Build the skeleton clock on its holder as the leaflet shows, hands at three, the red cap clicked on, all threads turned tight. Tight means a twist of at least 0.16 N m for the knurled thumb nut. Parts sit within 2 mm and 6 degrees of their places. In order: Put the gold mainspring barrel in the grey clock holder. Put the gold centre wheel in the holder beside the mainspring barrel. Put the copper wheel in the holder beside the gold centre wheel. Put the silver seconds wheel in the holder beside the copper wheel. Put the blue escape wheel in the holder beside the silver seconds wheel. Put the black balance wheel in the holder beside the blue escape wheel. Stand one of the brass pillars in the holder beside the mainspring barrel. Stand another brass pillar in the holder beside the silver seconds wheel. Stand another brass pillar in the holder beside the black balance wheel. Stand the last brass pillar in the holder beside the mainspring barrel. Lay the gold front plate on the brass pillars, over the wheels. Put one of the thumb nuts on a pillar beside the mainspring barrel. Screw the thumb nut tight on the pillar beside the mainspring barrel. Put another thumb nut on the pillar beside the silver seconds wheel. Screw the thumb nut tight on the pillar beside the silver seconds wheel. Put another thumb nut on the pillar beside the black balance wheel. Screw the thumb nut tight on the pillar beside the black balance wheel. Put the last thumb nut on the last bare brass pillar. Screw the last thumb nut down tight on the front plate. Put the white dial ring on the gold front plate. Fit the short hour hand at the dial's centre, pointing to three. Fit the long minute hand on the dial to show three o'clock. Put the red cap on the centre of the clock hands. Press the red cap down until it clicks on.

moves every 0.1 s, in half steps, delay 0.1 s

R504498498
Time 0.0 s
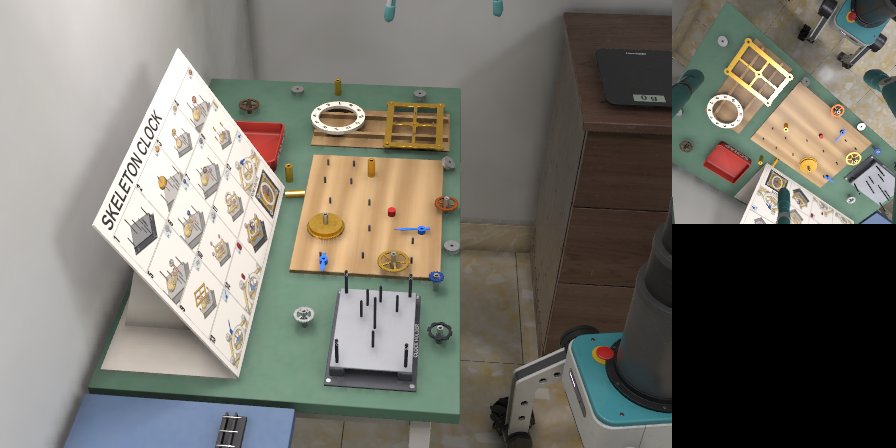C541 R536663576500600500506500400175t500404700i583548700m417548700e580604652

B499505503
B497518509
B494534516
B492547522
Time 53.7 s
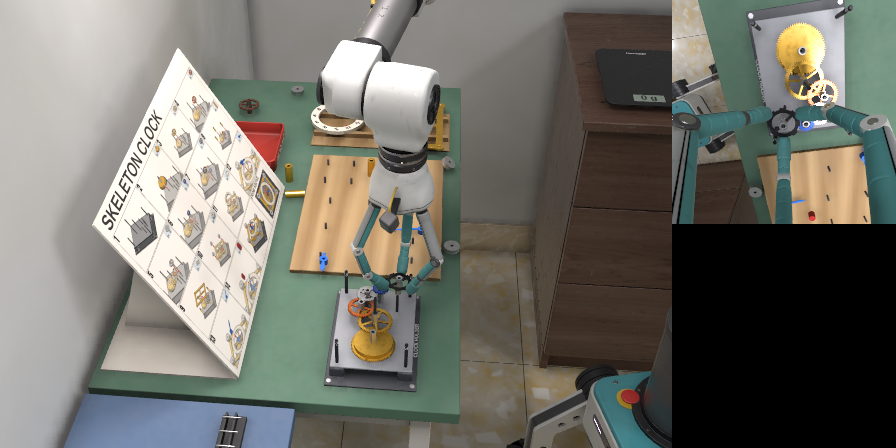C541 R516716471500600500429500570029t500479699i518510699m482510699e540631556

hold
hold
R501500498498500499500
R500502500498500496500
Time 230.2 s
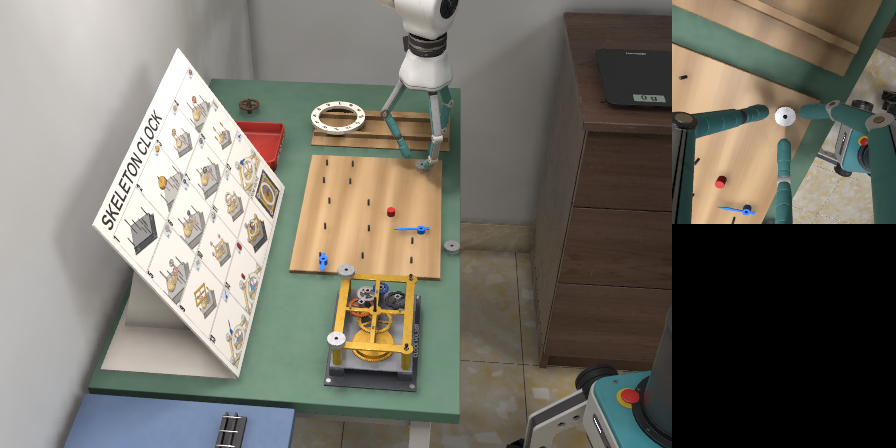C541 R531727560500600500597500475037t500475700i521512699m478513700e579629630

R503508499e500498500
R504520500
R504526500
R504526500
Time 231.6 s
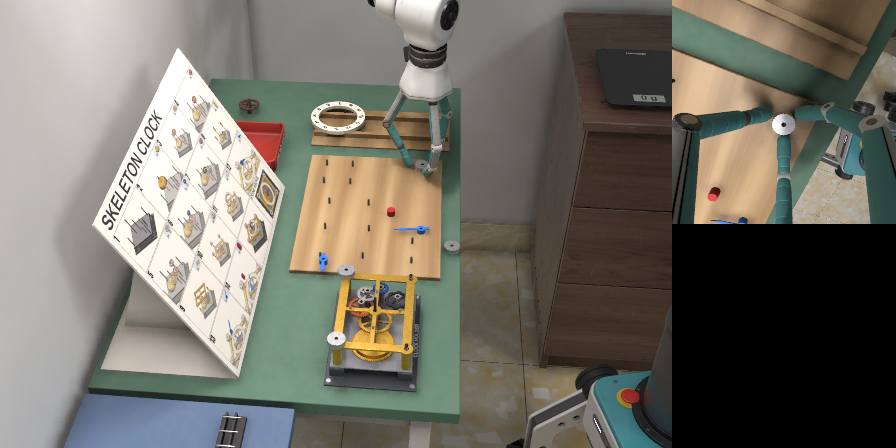C541 R532732560500600500597500475026t500480700i516509700m483510700e578630630

Rt500507498i492496497m509495497
Rt500513495i483490493m517490493
Rt500519493i476486489m524485489
R502496497i477487490
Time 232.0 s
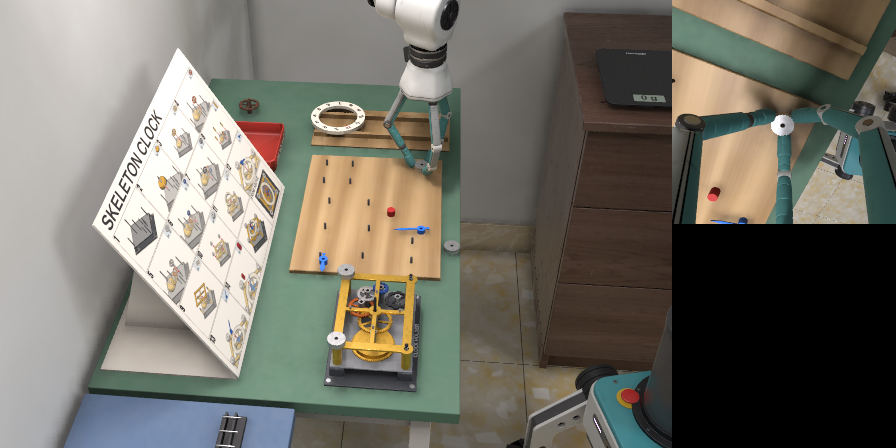C541 R532732560500600500597500475019t500484699i513507699m486509699e578630630

R503488495500496500500
R501478491500490500500m524485490
R500472481500474500500
R498472468500454500500
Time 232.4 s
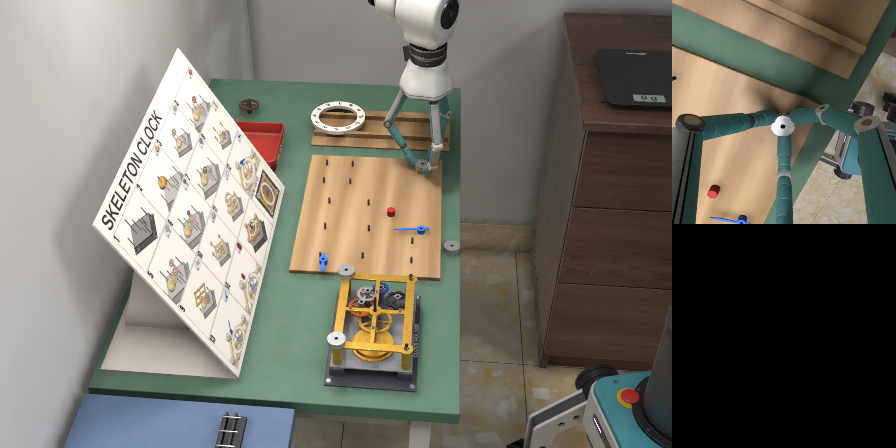C541 R532731560500600500597500476018t500485698i512506698m486509699e578630630

R495476450500426500500
R493478435500406500500e458486462
R493482423500390500500t500516495i477489491e451482454
R492482418500382500500
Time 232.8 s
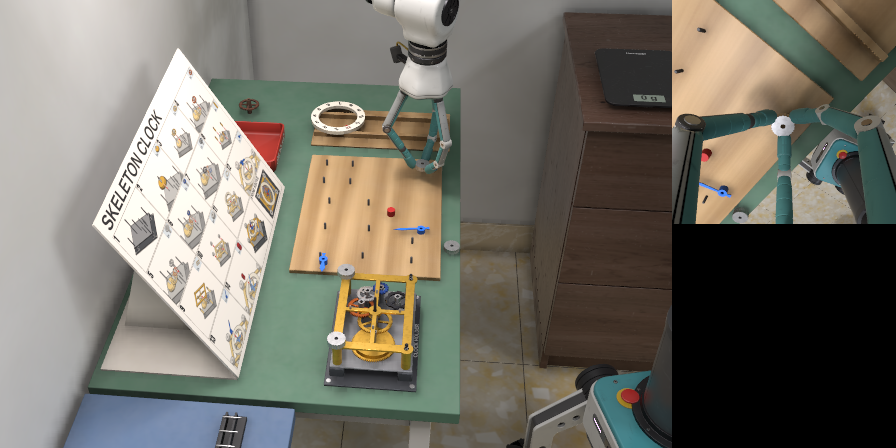C541 R531727553501600500599499511018t500485698i512506698m486509699e573628626

R490482417499376502500
R490482417499374502500
R492484418499374502500e452494440
R493482416500376500500e453492438
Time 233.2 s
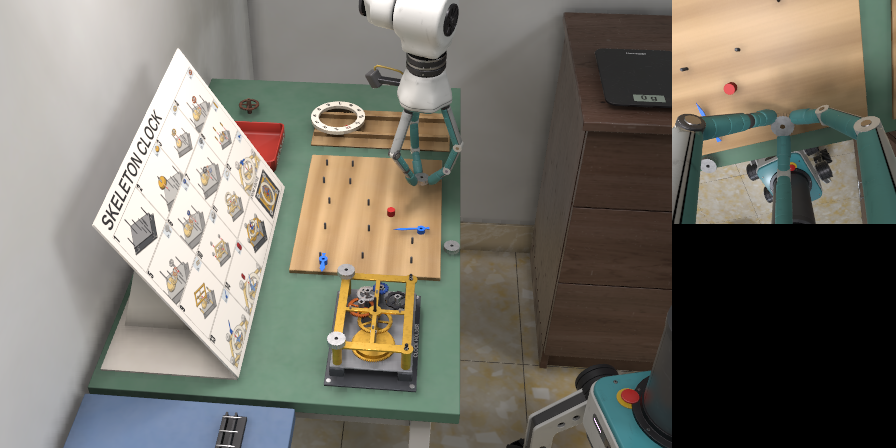C541 R529725540500600500571500571018t500485698i512507699m485508699e564626617

R493482416500376500500e456490438
R490482417500376500500
R490482417497374501500i478489491m525485489
R490482417497374501500
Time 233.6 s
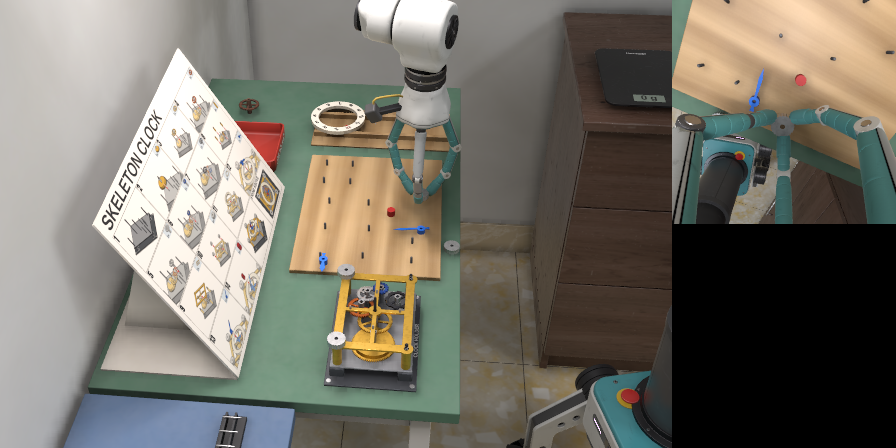C541 R527722526500600501508499600018t500485698i511507699m485508699e556624606

R492482418498374499500
R492482418500376500500e466500432
R491482415500376500500
R493484416499376502500
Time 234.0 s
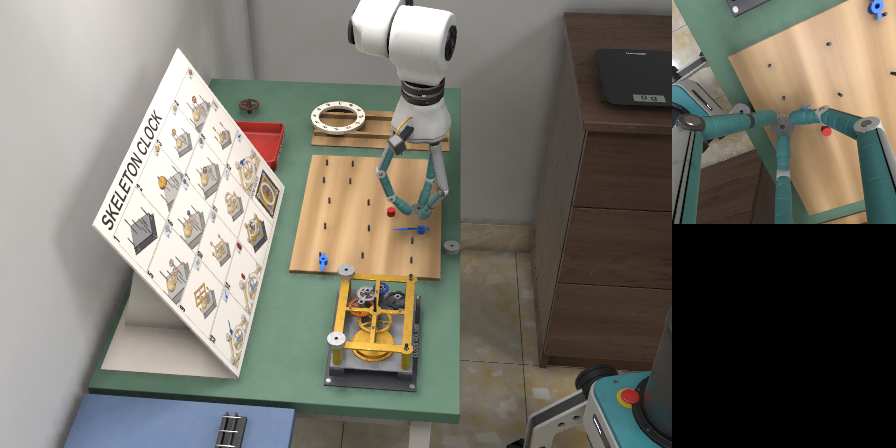C541 R525720513500600500441500581018t500485698i511507699m485508699e550625595

R492484418499374502500
R492484418499374502500
R490482417500374500500e477506430
R492482418500376500500e480502426
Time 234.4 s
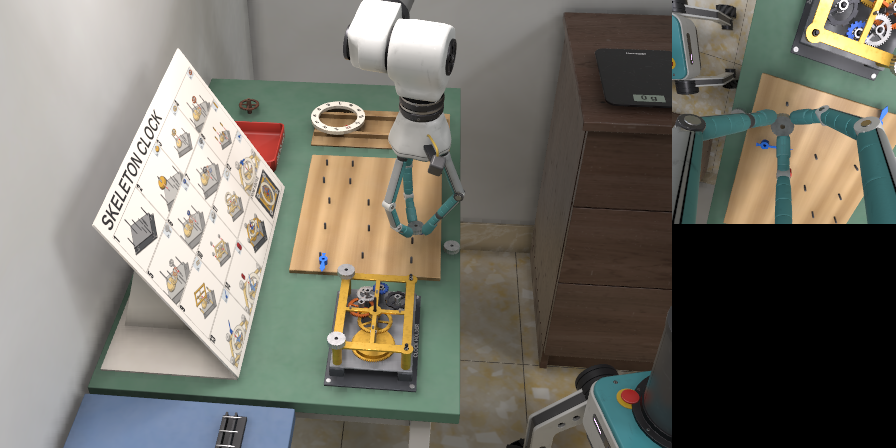C541 R523717500500600500403500524018t500485698i511507699m485508699e546625583

R492482418500378500500
R493484423499384502500
R494488433499398502500
R494492445499416502500
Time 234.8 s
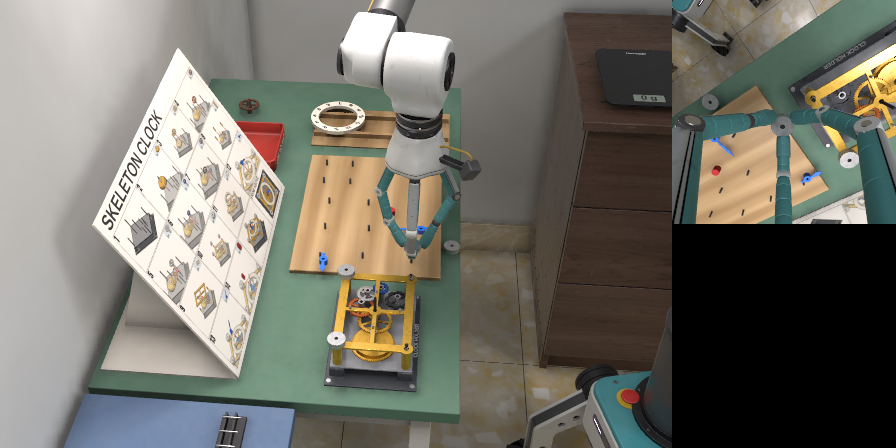C541 R522715486500600500410500456018t500485698i511507699m485508699e542626571

R496500460500440500500
R500510474500460500500
R502510485m526486488
R502506492
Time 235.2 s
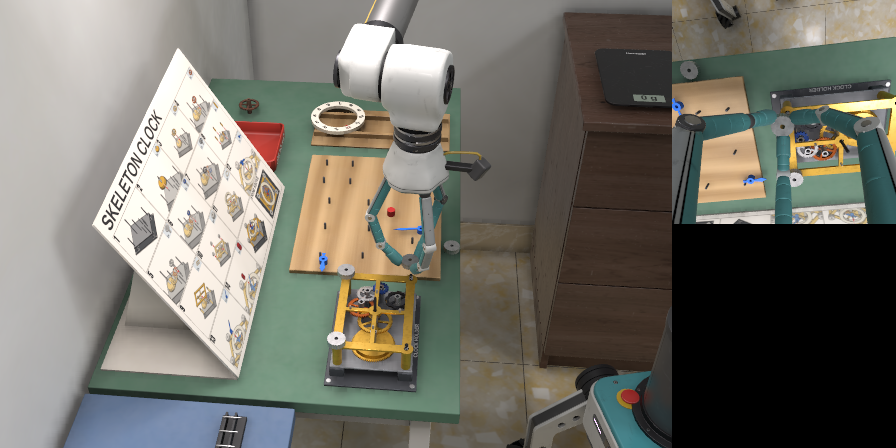C541 R521715479500600500434500425018t500485698i511507699m485508699e541628564

hold
hold
hold
R503498499500496500500
R503500499500494500500
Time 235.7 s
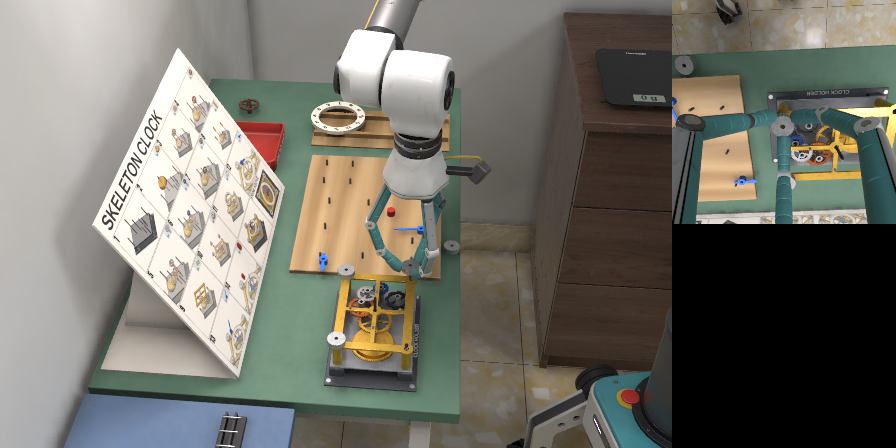C541 R521716478500600500437500422018t500485698i512507699m485508699e541628564

R504500498501490503500
R504502498501488503500
R504502498501486503500
R506502499499486502500
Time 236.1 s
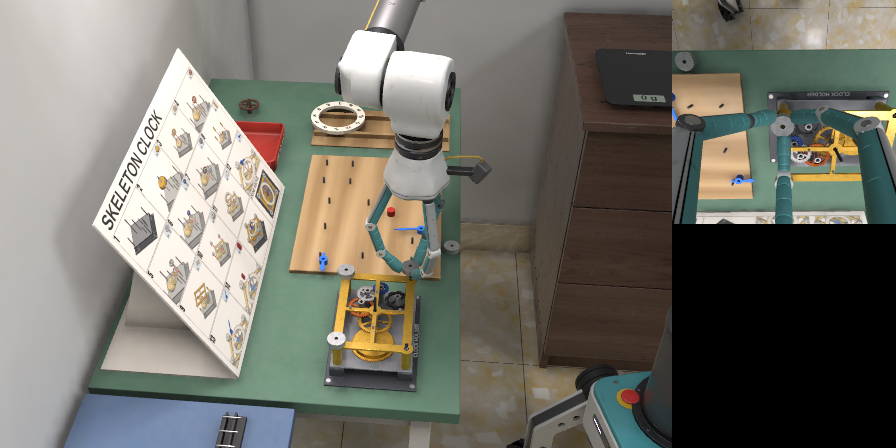C541 R521716478499600500441499419018t500485698i512507699m485508699e541628564

R506502499499490502500
R506502499499492502500t499515495
R504504498
R502508497
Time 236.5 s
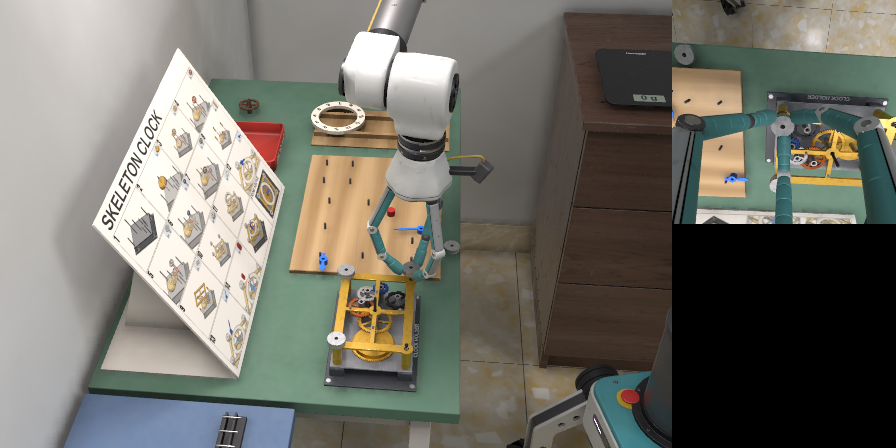C541 R521717478498600499446498416018t500485698i512507699m485508699e541629564

R501510498
R501510498
R503506499
hold
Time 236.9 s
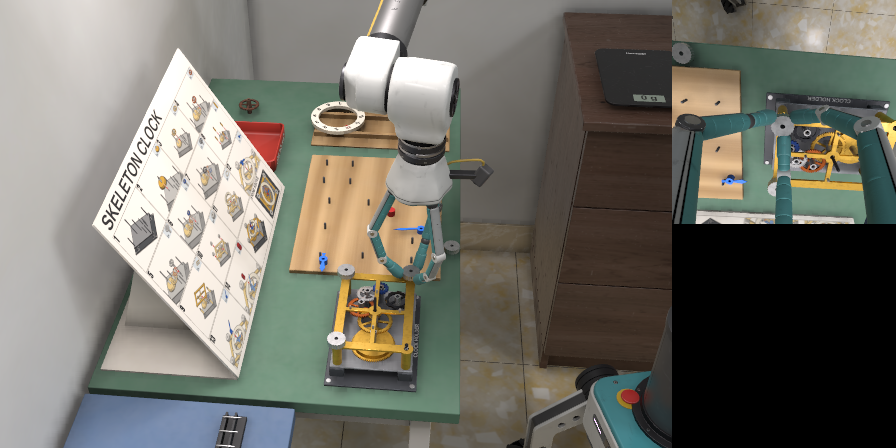C541 R521719478498600499447498415018t500485698i512507699m485508699e541630564

hold
R501500498500546500500
R502500497500592500500e500492493
R500500496502630501500
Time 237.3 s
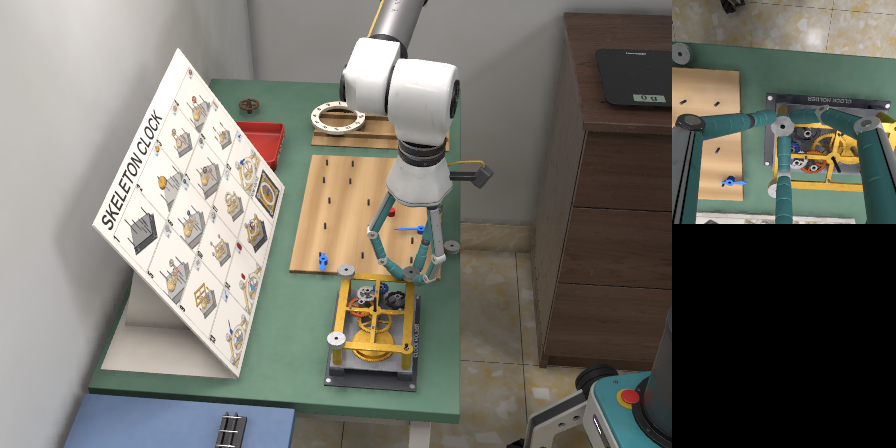C541 R521719478498600499444498417018t500485698i512506699m486509699e541630564

R500500496502642501500
R499498497500646500500
R499500497500648500500t499515496i477491491m525484488e501490491
R498500499500648500500
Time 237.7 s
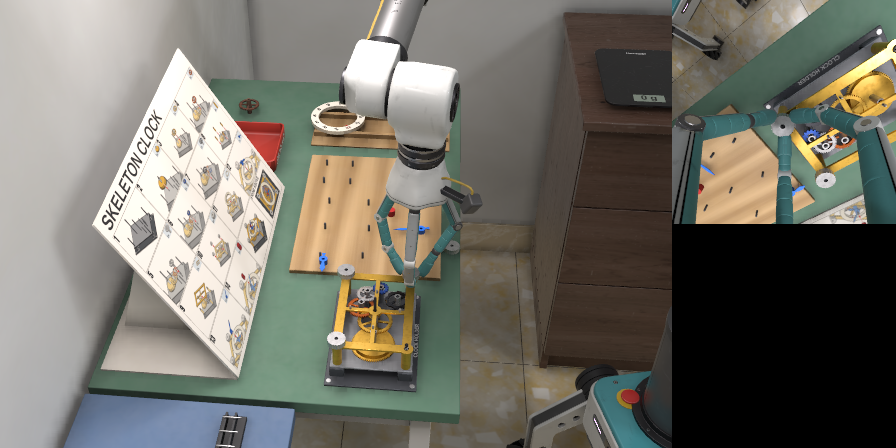C541 R521719478498600501402498478018t500485698i512506699m486509699e541628562

R498500499500648500500
R498500499500648500500
R498500499500648500500
R500500500502648501500e502488497
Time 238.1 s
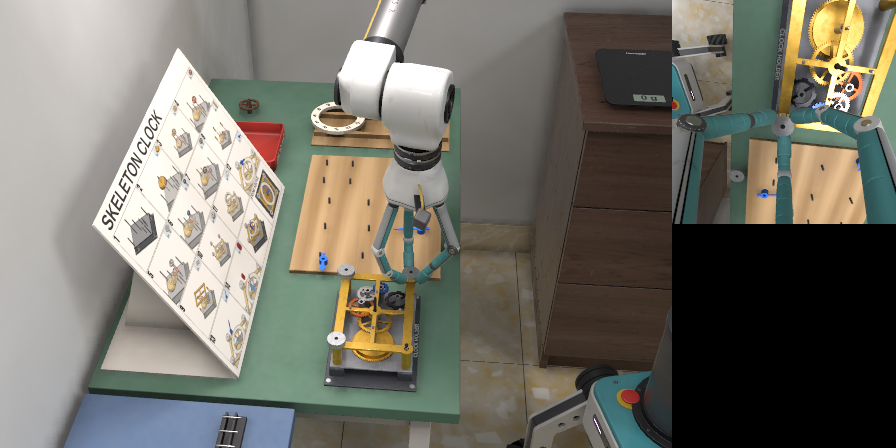C541 R520719478500600502418499557018t500485699i512506699m486509699e541626561

R499500502502648501500
R501500503502648501500t499514495i478491491m524484488
R501500503500648500500
R501500503500648500500e502486504
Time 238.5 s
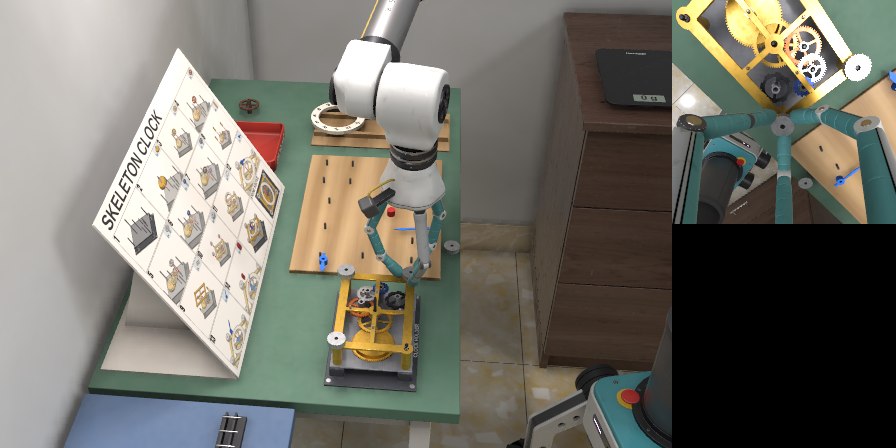C541 R520719478501600502487498599018t500485699i512506699m485509699e541624560

R502500501500648500500
R503500502502648501500
R503500502502648501500
R504500500502648501500
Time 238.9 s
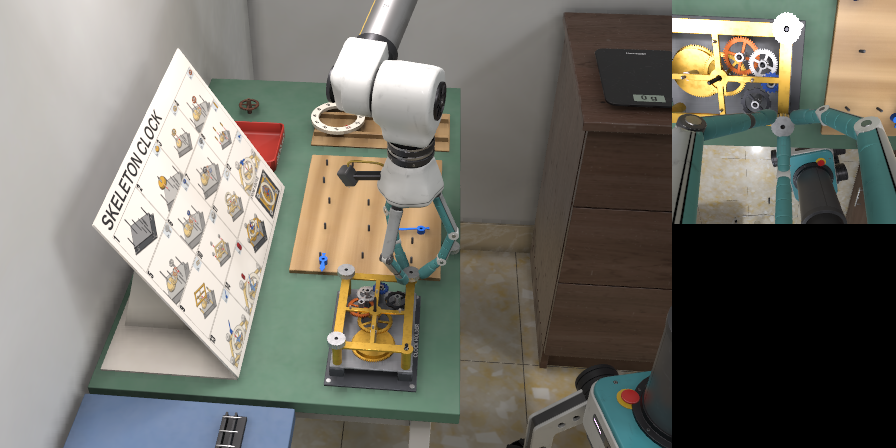C541 R520719479502600500564498576018t500485698i512507699m485508698e542621561

R504500500500646500500t499515495m526484488
R504500500500646500500e504476500
R506500499500648500500
R506500499502648501500t499514495
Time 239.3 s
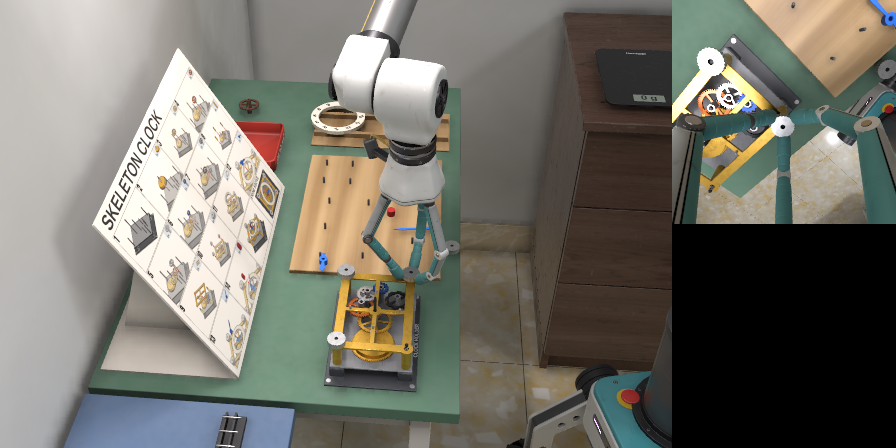C541 R521719479502600499600498505018t500485698i512507699m485508698e542618561

R506500499502648501500
R504500498502648501500
R505500496500648500500
R505500496500648500500e509468482
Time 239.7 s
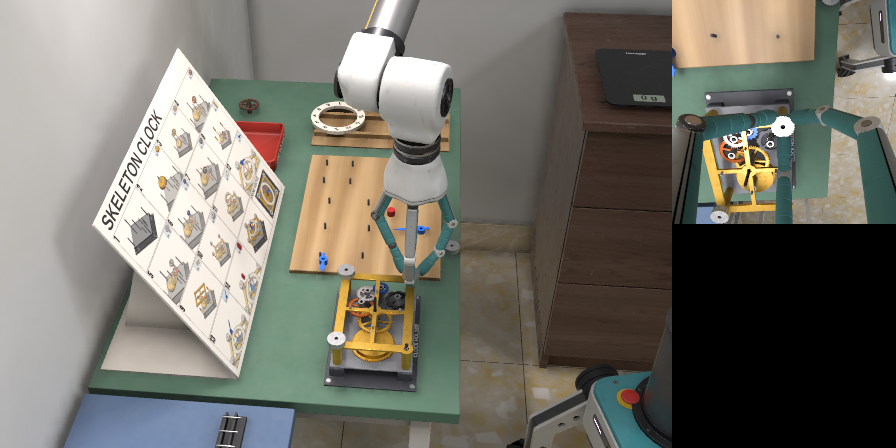C541 R521719479500600498571498429018t500485698i512507699m485508698e544613560

R502500497500640500500
R502500497500602500500t499514496m526485488
hold
hold
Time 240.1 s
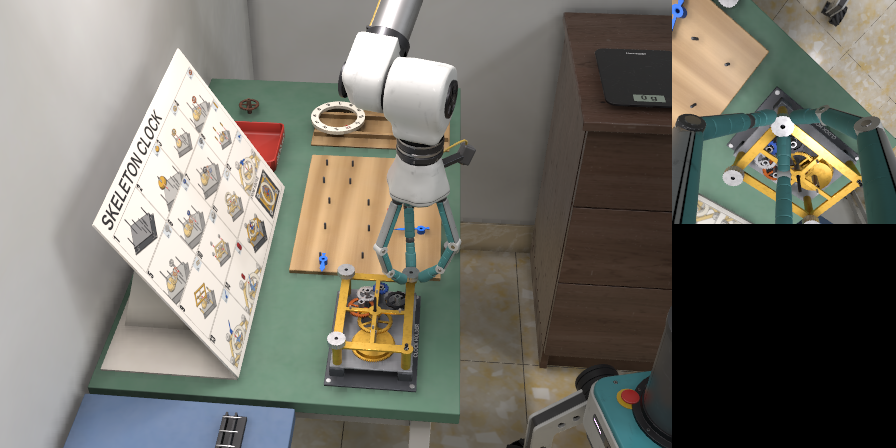C541 R521719478499600498501498400018t500485698i512507699m485508698e545608556

hold
hold
hold
R500500500502496501500t499507498i489496496m513492495
R500500500503492499500t500501500i500500501m500500501
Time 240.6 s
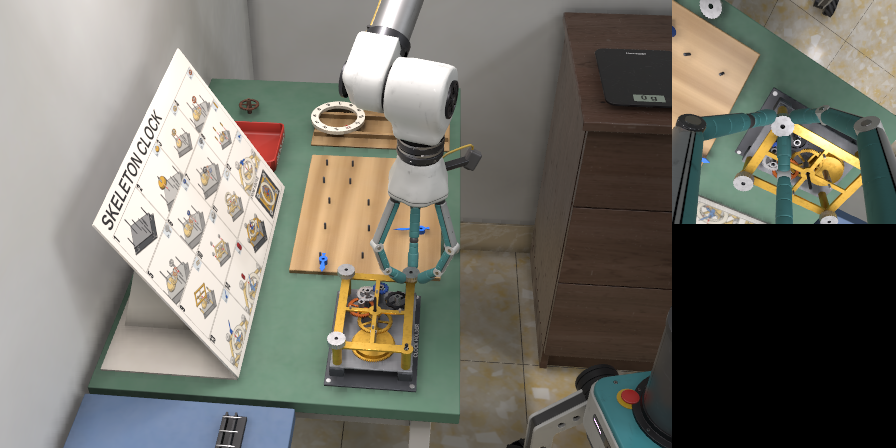C541 R521719478499600498492498400018t500485698i512507699m486509698e545607556

R498500499504484498500t500499500i501500500m499500500
R497500498504474498500t500498500i501500500m499501500
R497500498503438499500t500498500i501500499m499501499
R499498497502402501500t500497500i501501500m498501500
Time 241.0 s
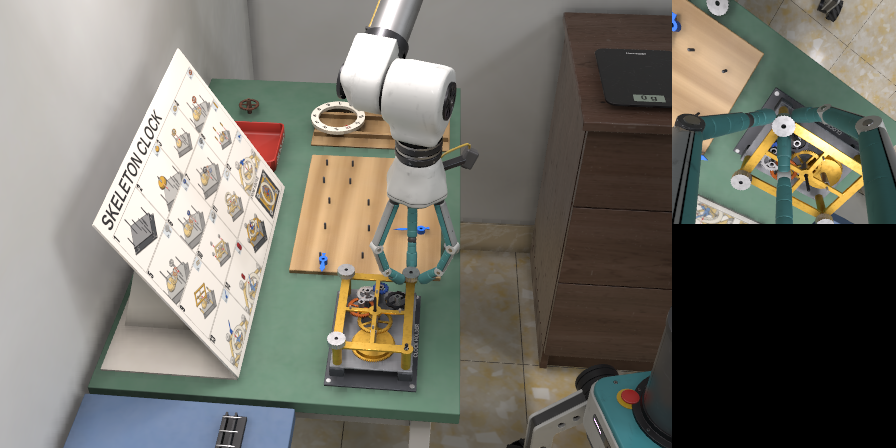C541 R521720478500600500499500400022t500483699i515508699m484510699e545608555

R504496498500372500500t500497500i501501499m498501500
R503498499500362500500
R501498498500358500500i503501500
R503498499500358500500i503501500e492528514
